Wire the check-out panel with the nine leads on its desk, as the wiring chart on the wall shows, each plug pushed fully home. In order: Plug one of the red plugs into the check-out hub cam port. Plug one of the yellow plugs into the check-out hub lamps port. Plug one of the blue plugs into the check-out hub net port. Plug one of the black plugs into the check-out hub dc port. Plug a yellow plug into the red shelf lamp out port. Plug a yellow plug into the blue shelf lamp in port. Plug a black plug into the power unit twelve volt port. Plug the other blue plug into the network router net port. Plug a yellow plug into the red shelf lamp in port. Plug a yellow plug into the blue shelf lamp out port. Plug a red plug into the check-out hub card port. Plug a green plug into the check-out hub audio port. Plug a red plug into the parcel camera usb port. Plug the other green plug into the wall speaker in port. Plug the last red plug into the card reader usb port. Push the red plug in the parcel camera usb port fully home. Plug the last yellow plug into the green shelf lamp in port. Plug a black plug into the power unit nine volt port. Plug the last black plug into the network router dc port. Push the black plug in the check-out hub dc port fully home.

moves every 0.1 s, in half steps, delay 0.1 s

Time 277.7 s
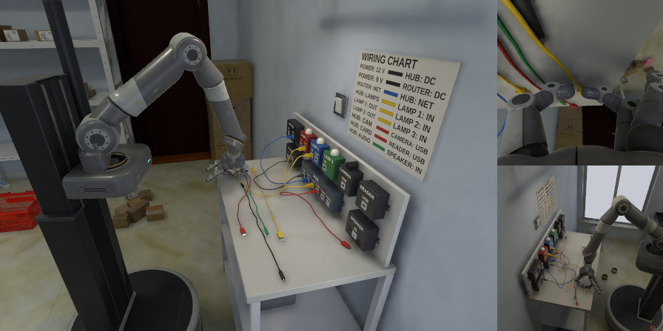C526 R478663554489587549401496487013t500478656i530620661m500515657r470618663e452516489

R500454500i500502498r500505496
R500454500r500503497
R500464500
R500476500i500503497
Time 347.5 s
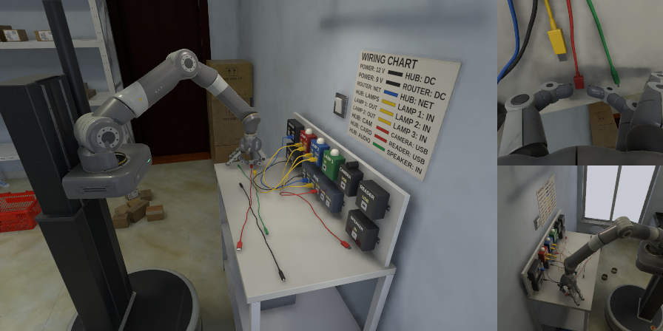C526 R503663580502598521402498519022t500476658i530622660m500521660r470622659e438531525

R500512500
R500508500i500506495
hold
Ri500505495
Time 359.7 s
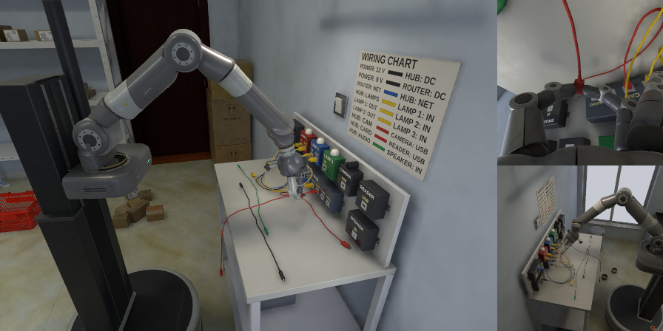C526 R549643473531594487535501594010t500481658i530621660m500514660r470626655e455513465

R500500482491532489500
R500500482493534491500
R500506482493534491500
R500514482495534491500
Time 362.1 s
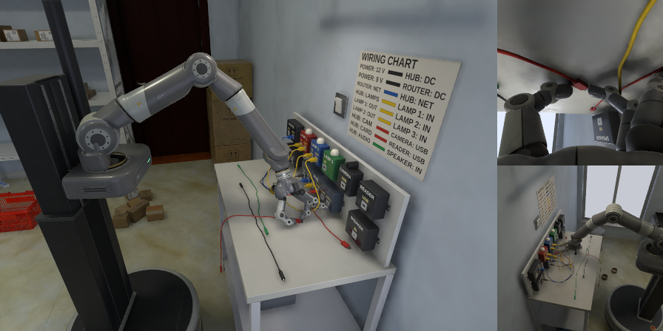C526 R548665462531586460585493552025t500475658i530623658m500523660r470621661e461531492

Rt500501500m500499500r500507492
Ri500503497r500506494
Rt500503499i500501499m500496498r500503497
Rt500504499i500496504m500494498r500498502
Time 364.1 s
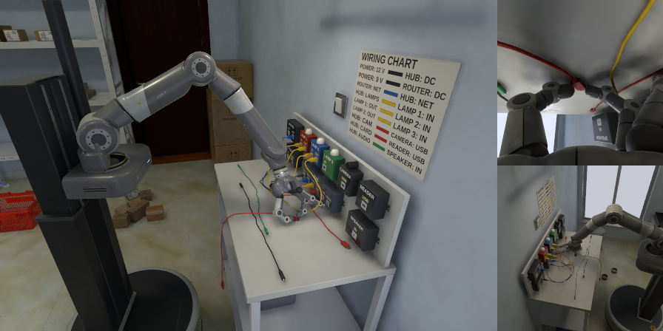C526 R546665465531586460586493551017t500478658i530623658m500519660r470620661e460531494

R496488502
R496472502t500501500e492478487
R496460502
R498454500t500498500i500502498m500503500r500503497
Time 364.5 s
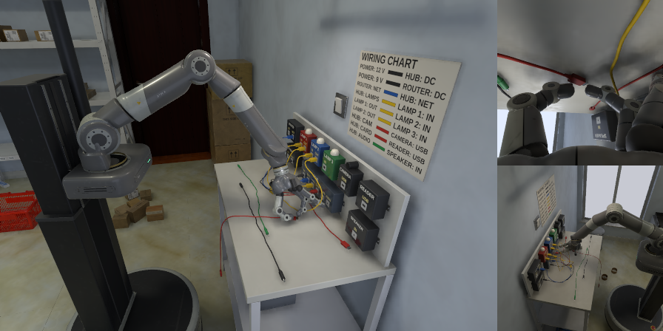C526 R545662466530586459585495552017t500478658i530623659m500519660r470619662e459528493

R500452500
R500460500
R500474498r500503497
R500486498
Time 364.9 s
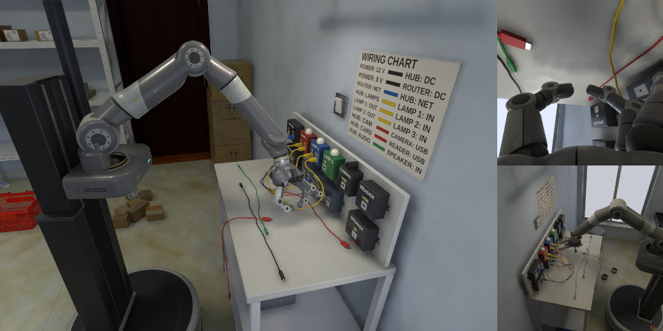C526 R545652466530586459585495552021t500477658i530624657m500521660r470617663e455522491

R500492500
hold
Rr500506495
hold
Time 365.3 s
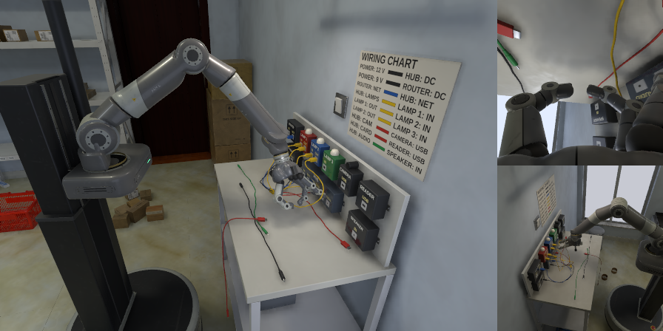C526 R545650466529586459585496552021t500477658i530624657m500521660r470615665e455520490

hold
Rr500505496
Rr500505496
Rr500505496
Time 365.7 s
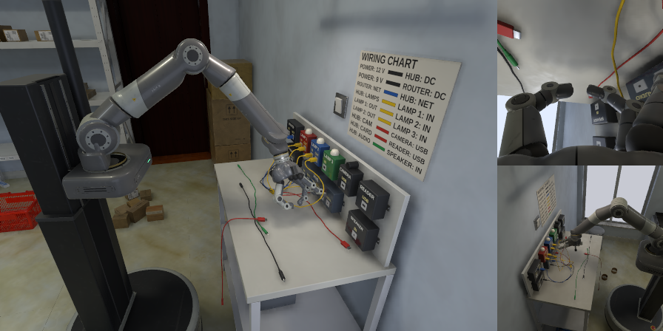C526 R545650466529586459585496552021t500477658i530624657m500521660r470618663e455520490

Rr500504496
hold
hold
hold
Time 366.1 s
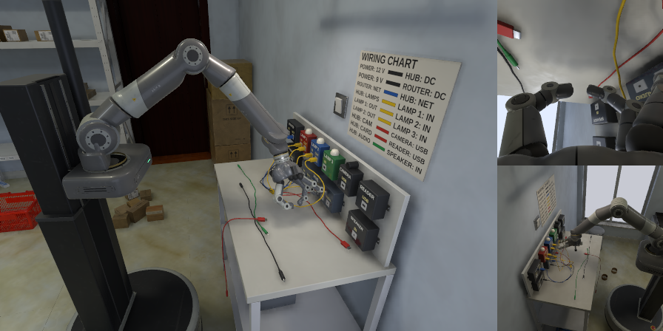C526 R545650466529586459585496552022t500477658i530624657m500521660r470623658e455520490

hold
hold
hold
hold
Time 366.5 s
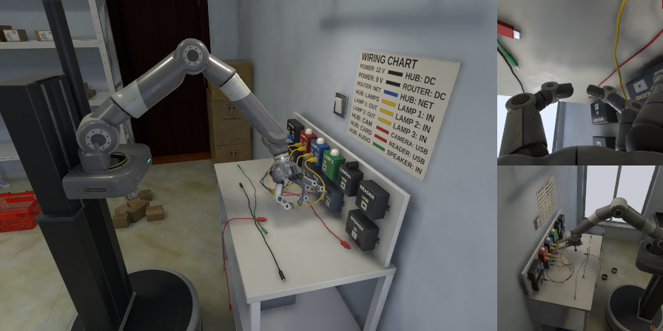C526 R545650466529586459585496552022t500477658i530624657m500521660r470624657e455520490

hold
hold
hold
R494494501502494500500
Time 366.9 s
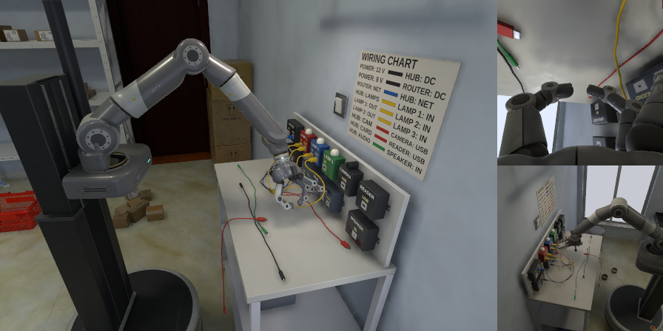C526 R545650466529586459585496552022t500477658i530624657m500521660r470624657e455520490

R488488499502488502500
R478478499502482504500
R469474498504476503500
R463474496506470503500
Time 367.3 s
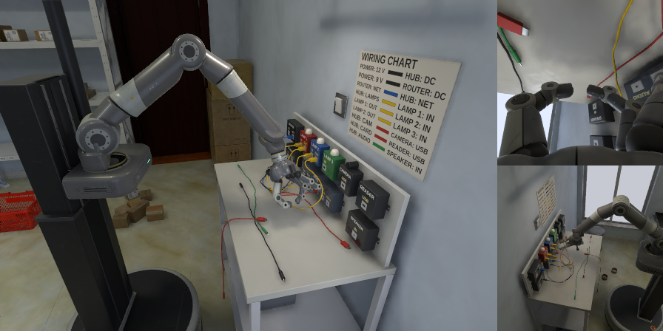C526 R542647466531587463581496559022t500477658i530624657m500521660r470624657e452516488

R461478495507466505500
R461486497507464507500
R461494497507464507500
R459498495505464505500
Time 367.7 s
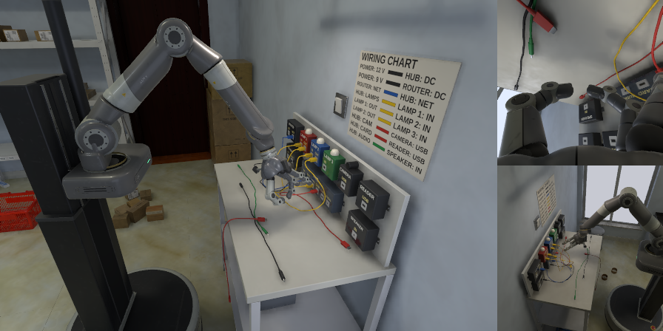C526 R534643466536590475563496577022t500477658i530624657m500521660r470624657e445505479

R459498495507464505500
R461500497507466505500
R461502495507466507500
R459502497507464507500
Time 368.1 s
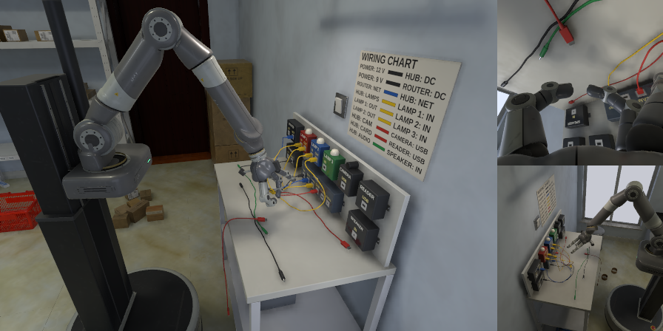C526 R525642465538592489540494592022t500477658i530624657m500521660r470624657e440499467

R461500497507464505500
R461500497504464498500
R461502497501466492500
R464502498499472488500
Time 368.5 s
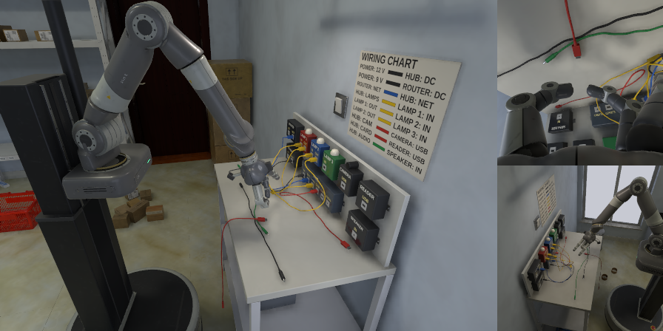C526 R517642465537593502513492599022t500477658i530624657m500521660r470624657e436497452

R468504498496478486500
R474508499496482484500e494494567
R480520500496486486500e511508559
R487528495497490490500e522518550
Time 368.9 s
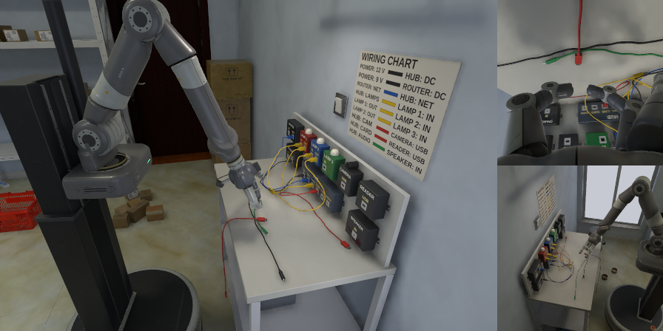C526 R509643465546589508493494600022t500477658i530624657m500521660r470624657e433494461

R496528497
R498522498
R498514500
R500508500
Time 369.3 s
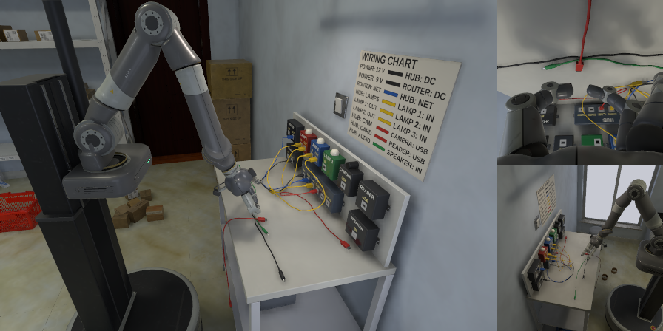C526 R508649464549587509489496599022t500477658i530624657m500521660r470624657e438498468

hold
hold
hold
hold
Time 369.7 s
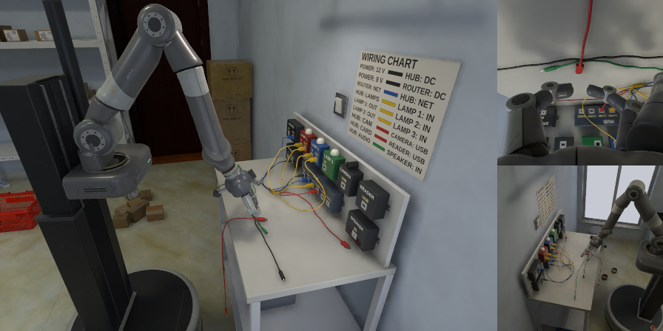C526 R508650464549587509489496599022t500477658i530624657m500521660r470624657e439498468

R502504500500496502500
R502508502499492506500
R506512501495488511500
R508516501495486513500
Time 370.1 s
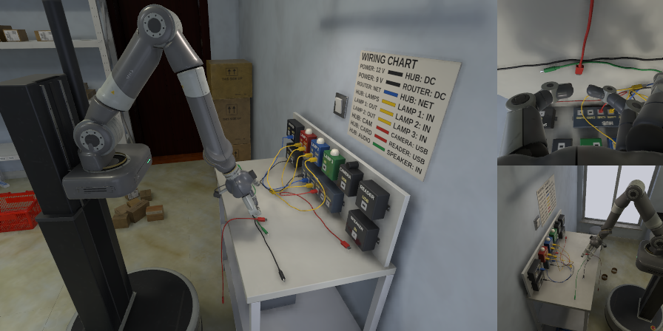C526 R508651464547588510486496599022t500477658i530624657m500521660r470624657e439499466

R506516501495486513500
R504512500497488508500
R502512502497490508500
R500514502497492508500
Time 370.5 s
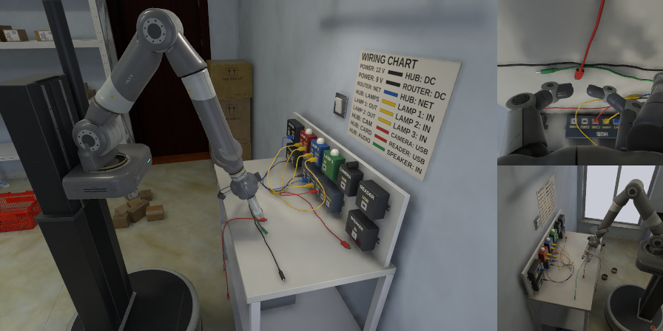C526 R509654465538592511476498597022t500477658i530624657m500521660r470624657e442501456

R506510499497492508500
R508510501497488508500
R512510499497486510500e509544388
R510514501497486512500e511548410
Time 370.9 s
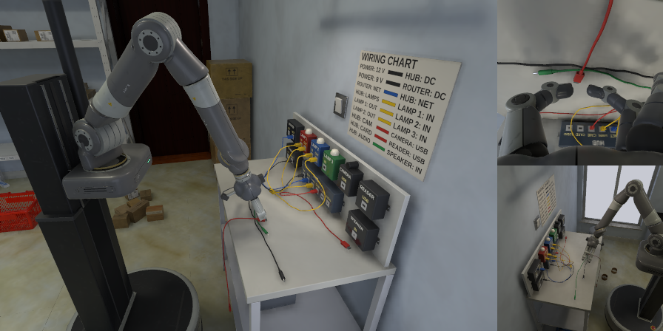C526 R510657465531594511469499595022t500477658i530624657m500521660r470624657e444505439

R508516503497486512500e515544440
R507518505495486513500e517540462
R504522503497488510500
R502526502499492506500
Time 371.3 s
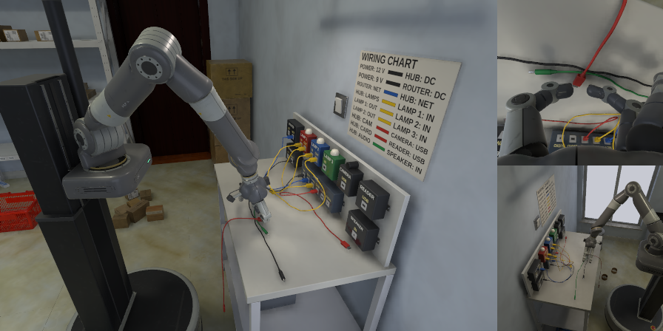C526 R512660465521597511459499591022t500477658i530624657m500521660r470624657e447515425

R500524502
R500520502
R500514500
R500508498
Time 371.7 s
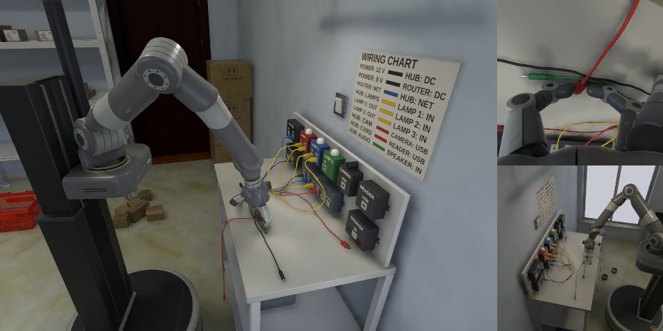C526 R512665466518598511456498590022t500477658i530624657m500521660r470624657e450520424

R500508500i500499501
Rt500499501
hold
hold
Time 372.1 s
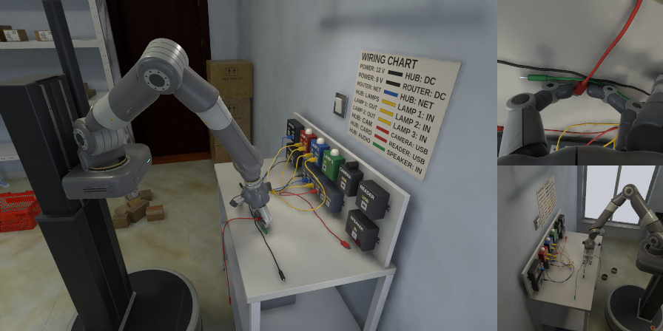C526 R512666466518598511456498590021t500477657i530625657m500521659r470624657e450520424

hold
Rt500498502m500501501
hold
Rt500503501m500496501
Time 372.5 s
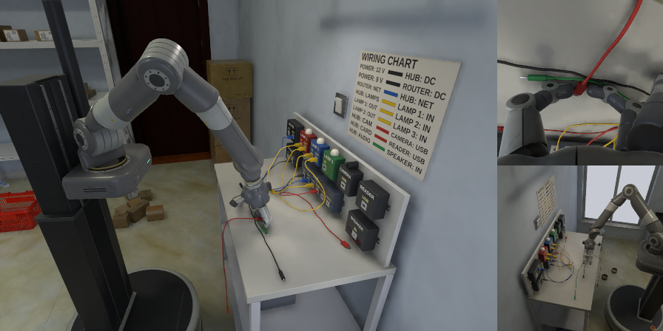C526 R512666466518598511456498590021t500477657i530625657m500521659r470624657e450520424

Rt500504501i500500501
Rm500496501
Rt500500501m500500501
Rt500502499i500498502m500493497r500498502
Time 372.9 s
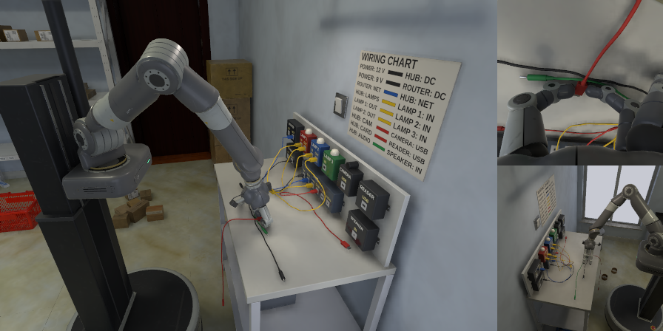C526 R512666466518598511456498590016t500479657i530626656m500519660r470624657e450520424

Rt500508496i500495504m500484492r500494505
Rt500513493i500491507m500478487r500493506
Rm500481489r500492506
R500502500t500514494i500493506m500480489r500492506
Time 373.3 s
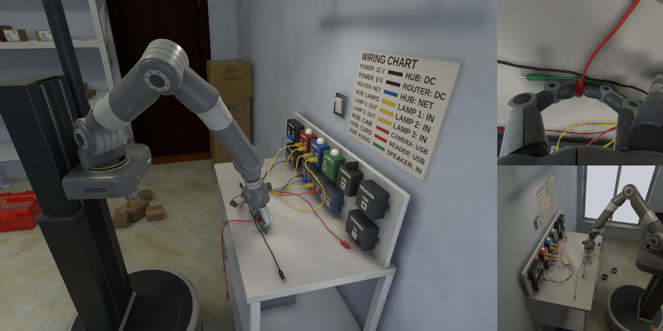C526 R512666466518598511456498590011t500480656i530624657m500515658r470620661e450520423

R500492498i500492506r500492506
R500482498t500514493m500479488r500492505
R500470498t500514492i500492506m500478487r500492505
R500460500t500511494i500492505m500481490r500492505
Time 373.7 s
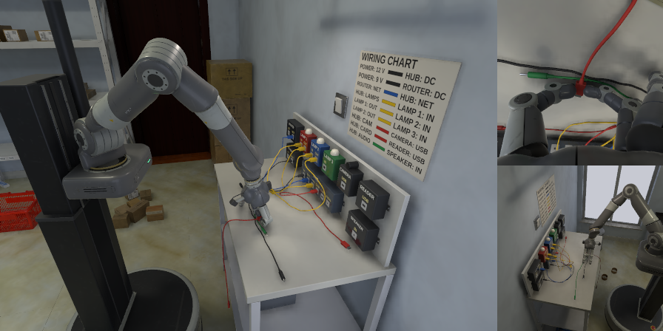C526 R512664466518598511456498590011t500481657i530617663m500516659r470610668e449519423

R500454500t500508496i500492505m500486493r500492505
R500454500t500507497i500492505m500488495r500492504
R500464500t500508496i500492505m500486493r500493504
R500478500t500510494i500492504m500484491r500495502
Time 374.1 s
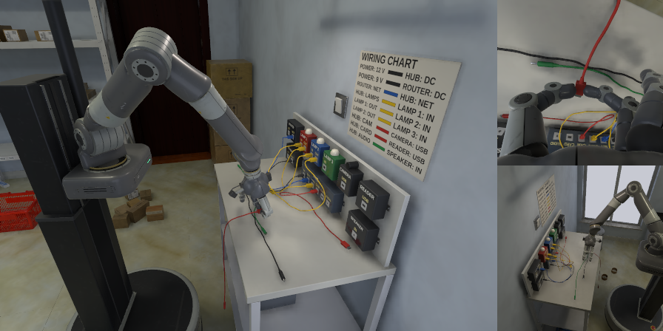C526 R512654466518598511456498590011t500481657i530608668m500515659r470601674e444513422

Ri500492504r500495502
R502498500t500506497i500493504m500490495
hold
Ri500495503
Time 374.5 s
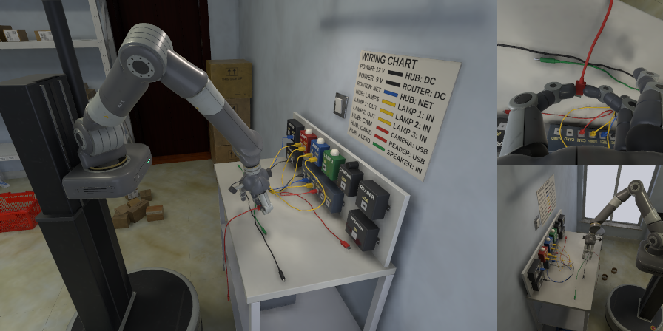C526 R512652465518598511456498590011t500481657i530599674m500515660r470594676e442512422

Rt500507497m500491496
Rt500508496m500492497
hold
Rr500501500
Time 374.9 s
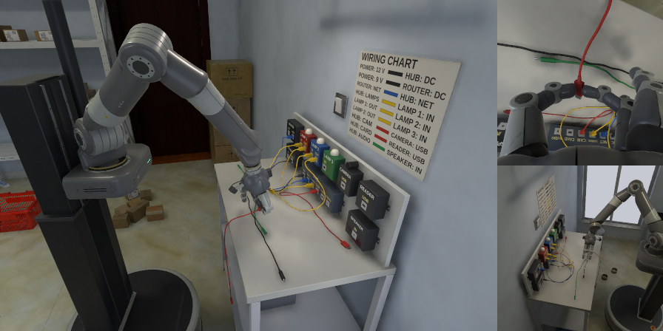C526 R512652465518598511456498590008t500482658i530595676m500513658r470594677e442512422

hold
hold
hold
hold
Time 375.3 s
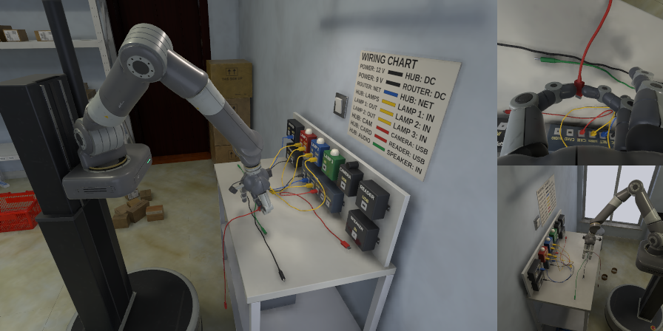C526 R512652465518598511456498590008t500482658i530594676m500513658r470595676e442512422

hold
hold
R506490503500504500500
R513480506500510500500t500508494m500493498
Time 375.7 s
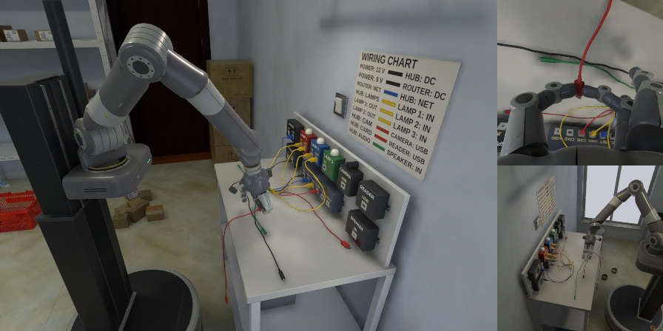C526 R512652465518598511456498590008t500482658i530594676m500513658r470595676e442512422

R522478511500516500500
R532484514500522500500t500509494m500492497
R540500515500528500500t500510493m500489496
R542520517500532500500t500512492m500487494
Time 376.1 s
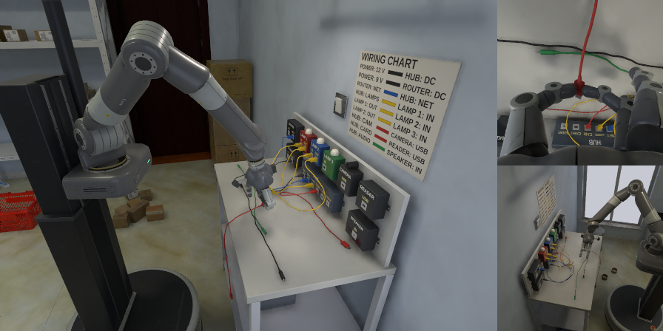C526 R517648467519598509467498594008t500482658i530594676m500513659r470595676e443511425

R538546517500528500500t500513491m500485493
R530566513498520500500t500515489m500483491
R515566506498512500500t500516488m500481490
R504552503
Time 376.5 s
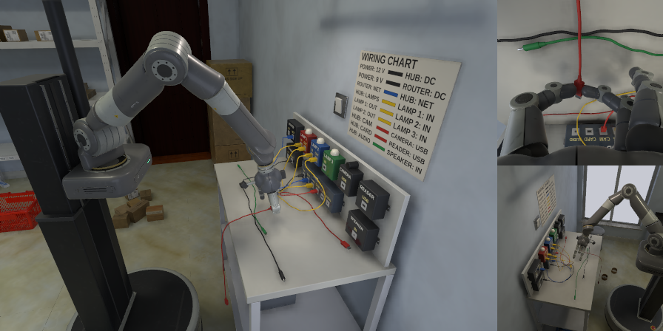C526 R525657471520598504487498599008t500482659i530594676m500513659r470595676e453517433

R500536500e516522502
R498532498t500515490m500479487
R498530500
hold
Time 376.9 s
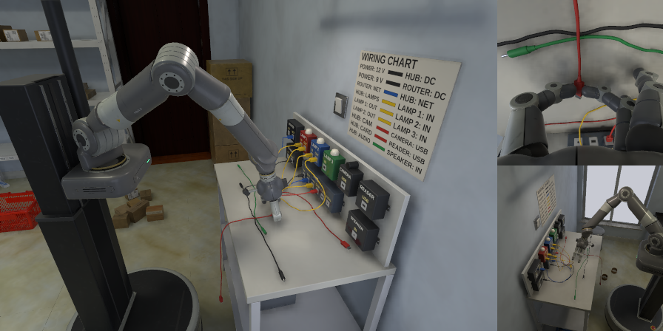C526 R526663470519598508489494599007t500482659i530601673m500512658r470595676e456523431

hold
hold
Rt500511493i500496502m500485492
Rt500503498i500499501m500495498
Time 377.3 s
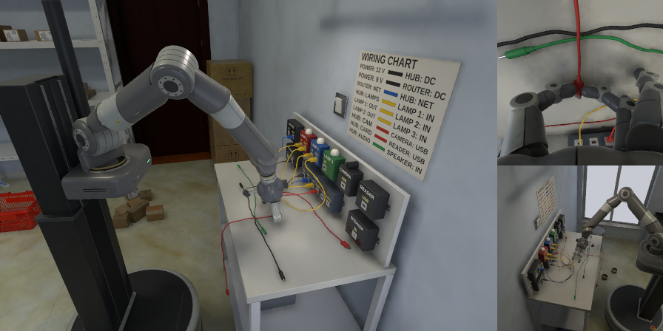C526 R527664470519598509488493599007t500481659i530601673m500512658r470595676e456524429

Rt500499500i500500501m500501500
Rt500498500i500499500m500502500
Rt500496500i500497501m500504500
Rt500495500i500497502m500505500r500502499
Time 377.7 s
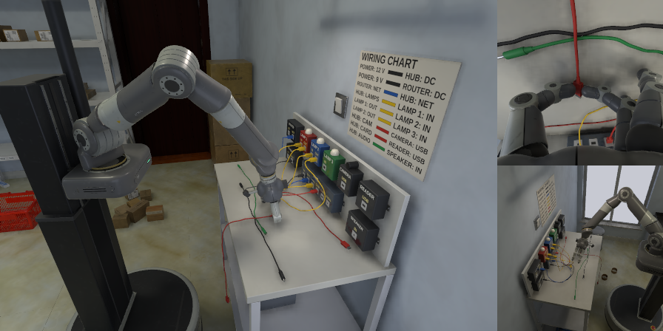C526 R526664471519598509489493599009t500480659i530606670m500513658r470595676e456524430

Rt500495499i500507496m500508501r500515492
Rt500498499i500509494r500522487
Ri500513491m500504501r500522486
R498508502492500497500i500512490m500501501r500514489
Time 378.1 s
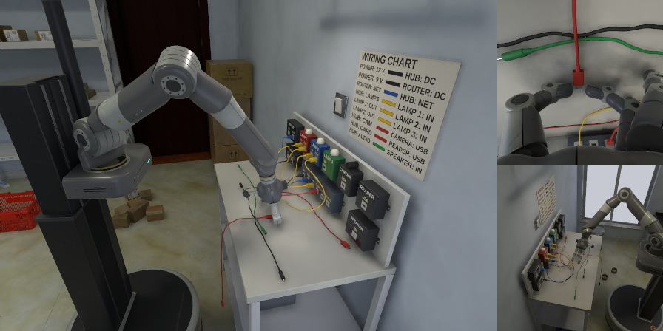C526 R526665471519598508489495599021t500476658i530615665m500520659r470607670e457524431

Ri500510491r500509493
R494504503497500494500i500503497r500504496
R492504501499500490500i500498502r500503497
R492504499501500488500t500500502i500498501m500501501r500505496
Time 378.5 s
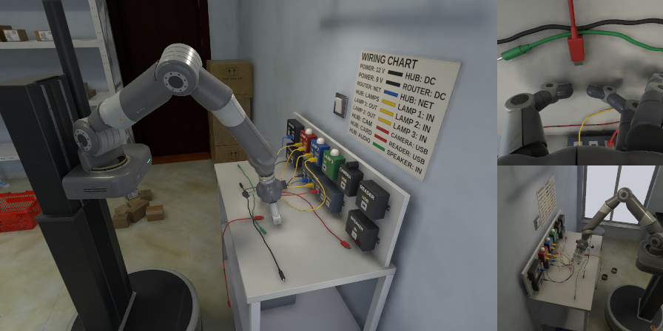C526 R526666471522598505489497599022t500476657i530624658m500521660r470620661e457522435

R492504499501500488500i500499500
R490504499500498486500i500502497r500505496
R486508500501498488500i500498502r500504496
R480516500499498494500i500498501r500502498e502480602
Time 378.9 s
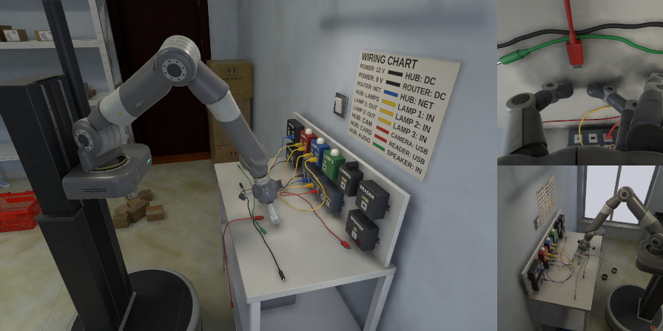C526 R526665471531595507489496599022t500477658i530623658m500522660r470622659e455517442

R484518498497498494500i500499500
R494510497497500492500t500498503i500500499e497492639
R494508497499500492500i500499500
R494506497499500488500i500499500
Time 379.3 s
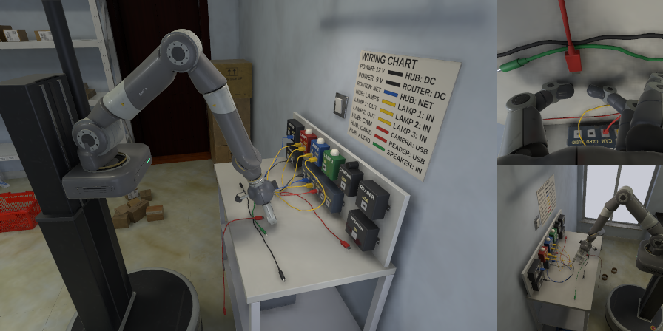C526 R523665471536593509489495599021t500478657i530623658m500522660r470624657e455513460

R494506499496500486500t500497504e493516626
R494506497496498486500t500496503i500506493
R496506497496498486500i500507492
R495508495497500488500i500507491
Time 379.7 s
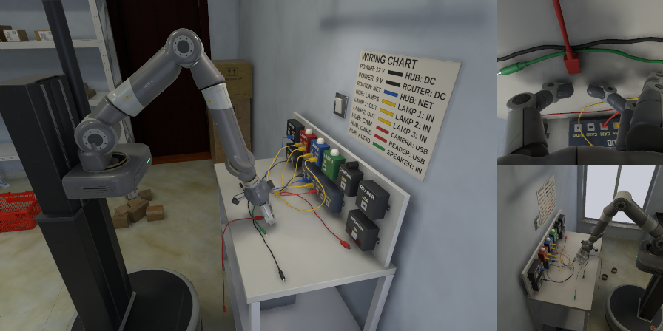C526 R523665471544589511489494599021t500477658i530622660m500522660r470624657e453514480

R496510497497500492500i500501497
R496512498i500502496
Ri500502495
R496512498t500496502i500503494
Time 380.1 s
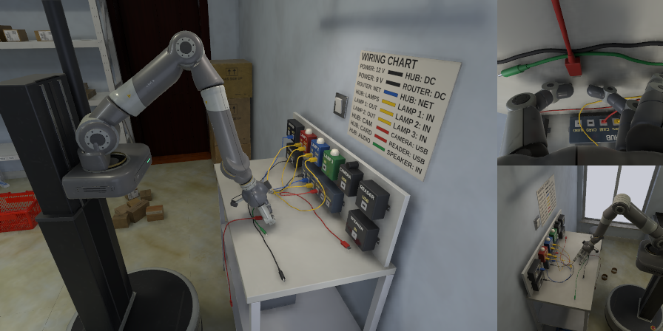C526 R523665471549586511489494599022t500477658i530625657m500522660r470624657e453516486

Ri500504493
Ri500505492
R496512498i500506491
Ri500507490
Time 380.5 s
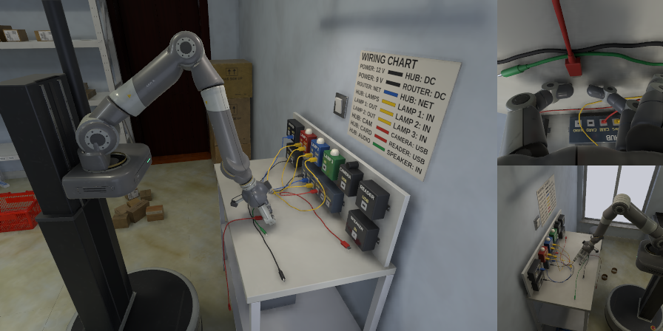C526 R523665471549586510489494599022t500477658i530626655m500522660r470624657e453516486

R496504498i500507490
R496494498t500495503i500508489
R498478496i500502497
R498460498t500499501i500496504
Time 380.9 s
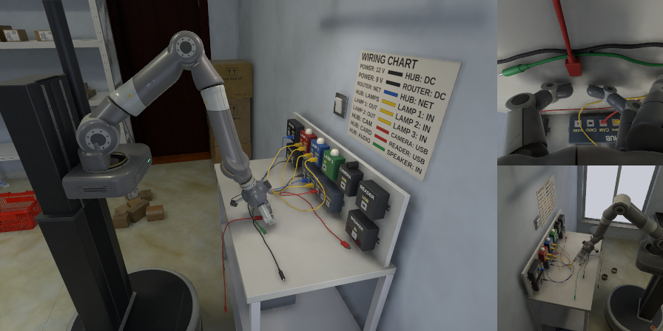C526 R522664471549587509489495599024t500475659i530630651m500522660r470624657e452515487

R498452500t500502499i500495505
R500452500t500503498i500497503
R500460500
R500472498i500503497
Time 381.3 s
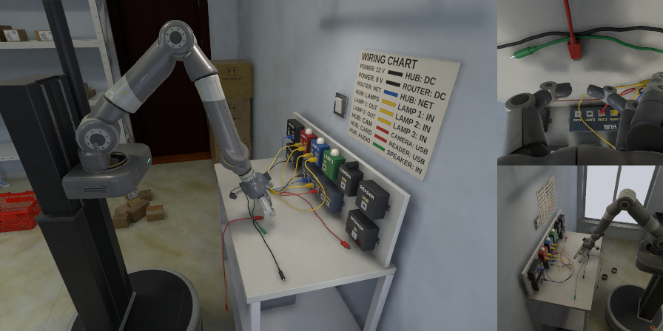C526 R522655471549586509489496599024t500474659i530623659m500522660r470624657e446507483

R500484500i500503497
R500492500
R502494500
hold
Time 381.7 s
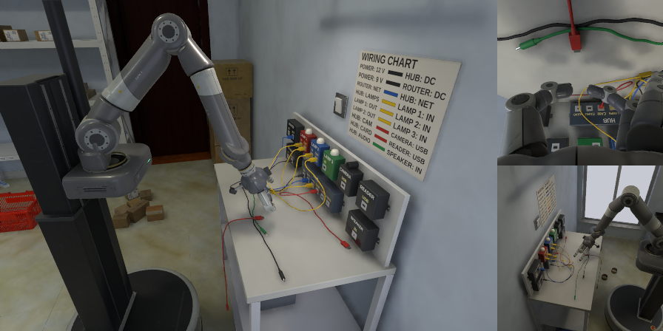C526 R522650471549587509489496599023t500476658i530623659m500522660r470624657e443504480

R500500500
hold
hold
R496500498498496502500
R492500499497492506500
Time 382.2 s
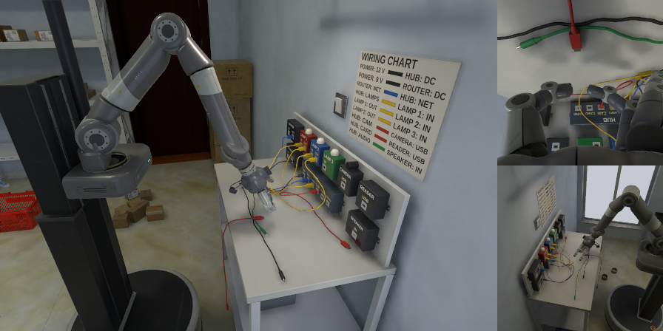C526 R522650471549587509489496599023t500476658i530622659m500522660r470624657e443504479

R488500497497490508500e498492468
R483500494497488510500e497492456
R483500496497488512500e497492456
R487498495495488513500e499494472
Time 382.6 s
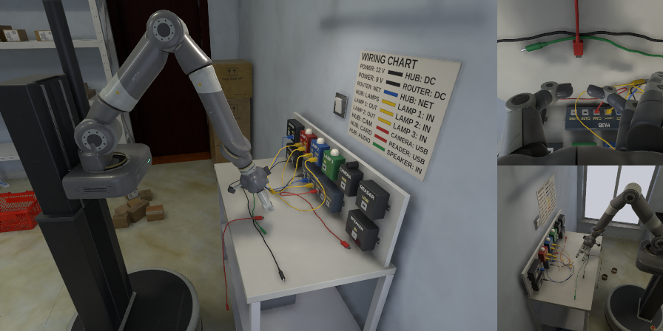C526 R519650470542590511480497598023t500476658i530622659m500522660r470624657e443502473

R487500495495488511500
R485502496497488510500
R481502496495486513500
R477502495494482517500
